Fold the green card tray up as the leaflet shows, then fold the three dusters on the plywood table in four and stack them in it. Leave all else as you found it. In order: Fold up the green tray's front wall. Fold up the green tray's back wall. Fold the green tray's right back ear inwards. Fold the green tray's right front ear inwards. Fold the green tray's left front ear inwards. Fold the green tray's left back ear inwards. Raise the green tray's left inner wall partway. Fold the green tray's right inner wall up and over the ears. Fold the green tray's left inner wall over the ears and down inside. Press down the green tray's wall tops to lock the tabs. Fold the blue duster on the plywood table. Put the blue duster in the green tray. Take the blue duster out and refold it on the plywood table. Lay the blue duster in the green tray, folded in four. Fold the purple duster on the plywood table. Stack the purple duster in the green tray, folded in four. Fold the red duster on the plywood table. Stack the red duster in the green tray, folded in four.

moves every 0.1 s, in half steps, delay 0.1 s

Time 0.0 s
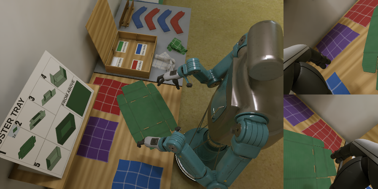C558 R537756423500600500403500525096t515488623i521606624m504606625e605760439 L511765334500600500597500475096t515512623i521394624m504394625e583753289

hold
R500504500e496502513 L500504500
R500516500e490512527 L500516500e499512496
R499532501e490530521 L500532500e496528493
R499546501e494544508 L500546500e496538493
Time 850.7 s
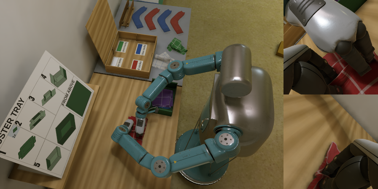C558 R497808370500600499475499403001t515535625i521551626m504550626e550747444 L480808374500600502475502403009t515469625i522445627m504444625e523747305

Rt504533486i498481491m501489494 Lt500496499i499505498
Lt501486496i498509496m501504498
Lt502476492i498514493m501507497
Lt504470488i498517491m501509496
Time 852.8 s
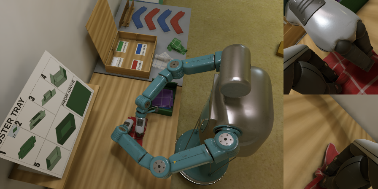C558 R497806370500600499475499403000t515536625i521549625m508550626e549746445 L480806374501600502475502403000t515464624i522450626m504449625e522745305

R503474500 L500472500
R501474501 L500474500
R503472500 L501472501
R504472499 L503472500
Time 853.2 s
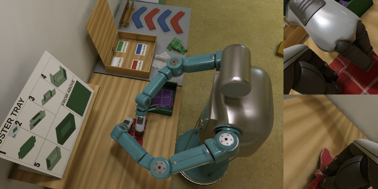C558 R498801370500600499475499403000t515536625i521549625m508550626e548742447 L480801374501600502475502403000t515464624i522450626m504449625e522743303

R506472500 L503472500
R506474503 L506474500
R507474501 L507474501
R508474500 L507474501
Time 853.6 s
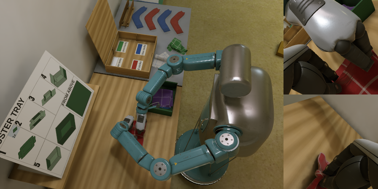C558 R499794370500600499475499403000t515536625i521550625m508550626e547739449 L481795374501600502475502403000t515464624i522450626m504449625e521740301

R508474500 L507474501
R507476501 L507474501
R507476501 L507474501
R510476501 L508476500
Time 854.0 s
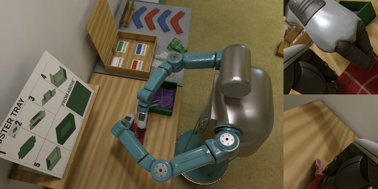C558 R500789370500600499475499403000t515536625i521550625m508550626e547737451 L483789375501600502475502403000t515464624i522450626m504449625e521738299

R513476501e497480511 L511478500
R513476501 L513478501
R516478501 L513476501
R517478503 L514478503
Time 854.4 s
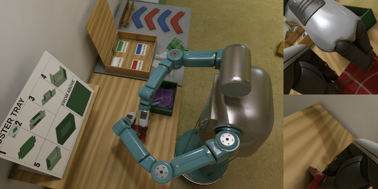C558 R502784370500600499475499403000t515536625i521550625m508550626e547733453 L485785375501600502475502403000t515464624i522450626m504449625e522736298

R518478501 L517478503
R520478503 L520478503
R520480503 L520480503e501486490
R520480503 L518480504e501484490
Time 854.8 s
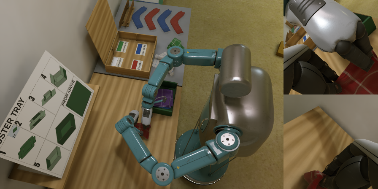C558 R507779371500600499475499403000t515536625i521550625m508550626e547730456 L489779375501600502475502403000t515464624i522450626m504449625e522734295

R520482503 L518482504
R521484504 L520484503
R521484504 L520484503
R521486504 L521486504
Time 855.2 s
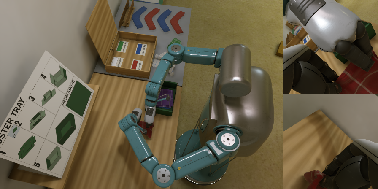C558 R511775372500600499475499403000t515536625i521550625m508550626e547728459 L494775376501600502475502403000t515464624i522450626m504449625e522732293

R523488506 L521488507
R523488506 L521488507
R524488507 L523488506
R524490507 L525488506
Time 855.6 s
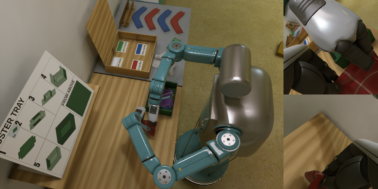C558 R516773373500600499475499403000t515536625i521550625m508550626e548726462 L498773377501600502475502403000t515464624i522450626m504449625e523731292

R527490507 L525490506
R524492507 L524492507
R516496504 L514496506
hold
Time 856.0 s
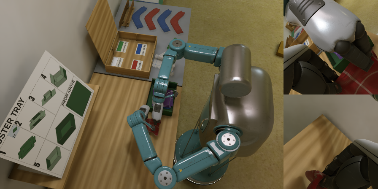C558 R521771374500600499475499403000t515536625i521550625m508550626e549725466 L503771379501600502475502403000t515464624i522450626m504449625e523730291

L500500500
hold
hold
hold
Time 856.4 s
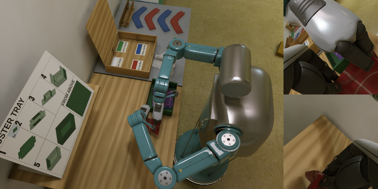C558 R521771374500600499475499403000t515536625i521550625m508550626e549725466 L504771379501600502475502403000t515464624i522450626m504449625e523730291

hold
hold
L499500501
hold
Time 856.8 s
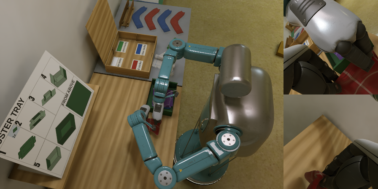C558 R521771374500600499475499403000t515536625i521550625m508550626e549725466 L504771379501600502475502403000t515464624i522450626m504449625e523730291

hold
hold
hold
hold
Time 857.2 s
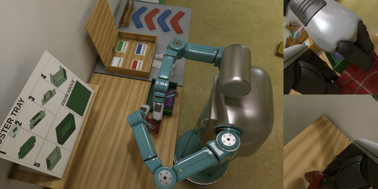C558 R521771374500600499475499403000t515536625i521550625m508550626e549725466 L504771379501600502475502403000t515464624i522450626m504449625e523730291

hold
hold
hold
hold
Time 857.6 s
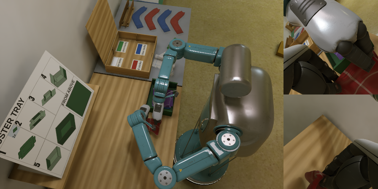C558 R521771374500600499475499403000t515536625i521550625m508550626e549725466 L504771379501600502475502403000t515464624i522450626m504449625e523730291

hold
hold
hold
hold
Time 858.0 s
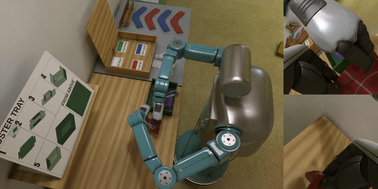C558 R521771374500600499475499403000t515536625i521550625m508550626e549725466 L504771379501600502475502403000t515464624i522450626m504449625e523730291

hold
R508504503500502500500e501494507 L506504503500502500500
R516510504500506500500 L513510507500506500500
R520512506500508500500 L517512508500506500500
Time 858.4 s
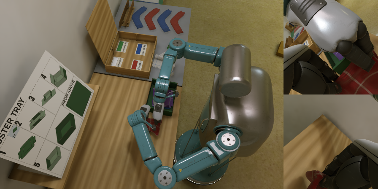C558 R522771374500600499474499404000t515536625i521549625m508550626e549725466 L504771379501600502474502404000t515464624i522450626m504449625e523730291

R520512506499508499500 L516512510500506500500
R518512507499508499500 L517510511500506500500
R520512508500508500500 L517510511500508500500
R520512508500508500500 L514510511500508500500
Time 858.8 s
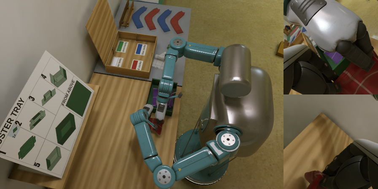C558 R526774376500600499468499405000t515536625i521549625m508550626e550725469 L508774381501600502469502405000t515464624i522450626m504449625e523732292

R520512508500508500500 L516510513501506501500
R521512510501508499500 L516508513501506501500
R524510510501508499500 L516506513500508500500
R523510511499508499500 L516508513500508500500
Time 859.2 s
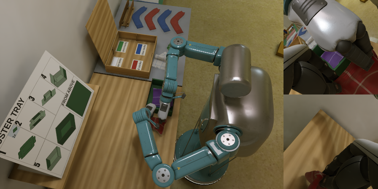C558 R529776378500600500463499407000t515536625i521549625m508550626e551726471 L512776384501600502465502406000t515464624i522450626m504449625e522733294

R524510513499508499500 L516508513500506500500
R521508513500508500500 L516508516501506501500e496498510
R518506513500508500500 L516506516501508501500
R514504517 L513504516500508500500
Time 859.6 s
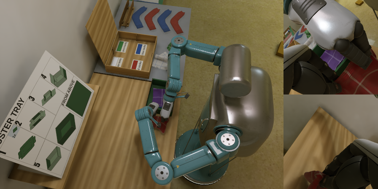C558 R533778380499600499457499410000t515536625i521549625m508550626e553728475 L516777387501600502460502408000t515464624i522449626m504449625e522734296

R510504518501500499500 L510504516500506500500
R504502521501498499500 L507504518500504500500
R501500521500496500500 L506502520
R497500523500496500500 L501500521500498500500
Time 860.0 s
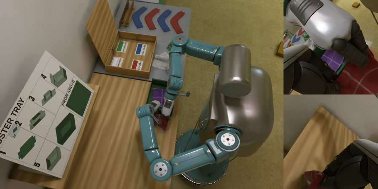C558 R535778384500600499457499410000t515536625i521549625m508550626e555728478 L518778389501600502457502410000t515464624i522449626m504449625e521734299

R496500524500496500500e511490520 L499500521
R496500524500496500500 L496500521500496500500
R496500524500494500500 L494500523500494500500
R496498524 L493500524501494501500
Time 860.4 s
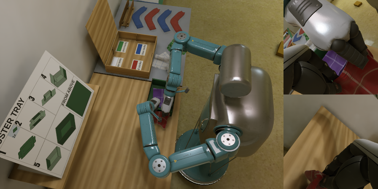C558 R534778389500600499460499408000t515536625i521549625m508550626e557727482 L518778395501600502459502409000t515464624i522450626m504449625e519734303

R494498523500496500500 L493500524501496501500
R497500523500494500500 L494500523500494500500
R499500521501494499500 L496500521500494500500
R499500521501494499500 L496498521500492500500
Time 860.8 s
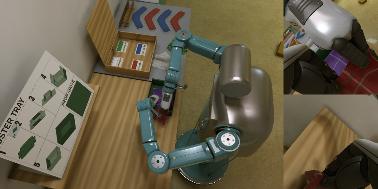C558 R533778394500600499464499407000t515536625i521550625m508550626e560726486 L516778400501600502463502407000t515464624i522450626m504449625e518734307

R497498523500494500500 L496498521500492500500
R497498523500494500500 L496498521501494501500
R499498521500494500500 L496498521501494501500
R499498521500494500500 L494498523500492500500
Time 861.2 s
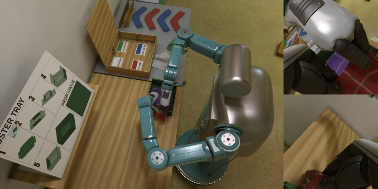C558 R533778398500600499468499405000t515536625i521550625m508550626e563726490 L516778404501600502467502406000t515464624i522450626m504449625e518734311

R499500521499494499500 L496500521500492500500
R500500514 L497500514
R501500504500498500500
hold
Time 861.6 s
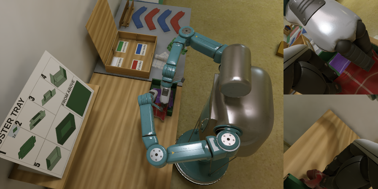C558 R532777402500600499471499404000t515536625i521549625m508550626e565726493 L515778408501600502471502404000t515464624i522450626m504449625e517734314

hold
hold
hold
L499500499
R501500504 L500500503
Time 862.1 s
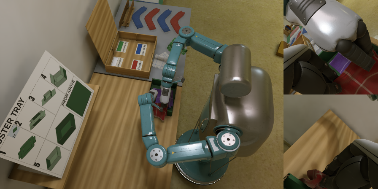C558 R533777402500600499472499404000t515536625i521549625m508550626e565726493 L515778408501600502471503404000t515464624i522450626m504449625e517734314

R506500514 L504500513500498500500
R507502521501498499500 L506500520
R509502523 L506502523500498500500e496492518
R507502521500498500500 L506502523500498500500
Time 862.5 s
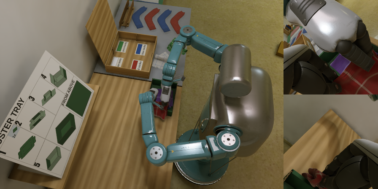C558 R533778405500600499472499404000t515536625i521549625m508550626e567726494 L516778410501600502472503404000t515464624i522450626m504449625e517734316

R507502521500498500500 L504502521500496500500
R509502523500498500500e517496514 L507502521
R509502523500498500500e518494516 L507502521
R507504521500498500500 L506504520500498500500
